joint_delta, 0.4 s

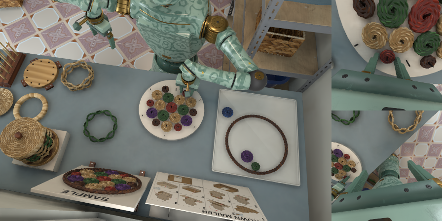R joints 147 51 -85 119 -102 136 -137, 397 -210 281, 1 0 -100, -33 -94 0, 110. L joints 105 56 -89 142 124 -111 125, 383 200 34, 1 1 -100, 6 -100 -1, 44. Torso joints 154. Base. Camera 965 332 1140, -37 -16 -92, -37 93 -1

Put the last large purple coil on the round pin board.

R500499500500500500501500 L572548523476606464451500 B500500500
